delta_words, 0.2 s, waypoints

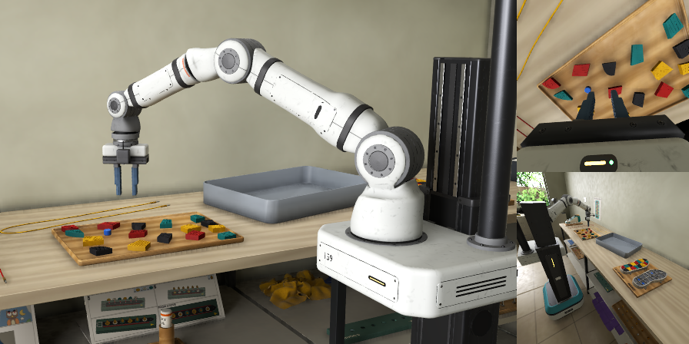R -339 373 1673, 0 100 0, 100 0 1, 30. Base. Camera 492, 0 19 98, 100 -1 0

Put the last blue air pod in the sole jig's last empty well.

R left 36 down 25 near 21 cw 1 B500500500
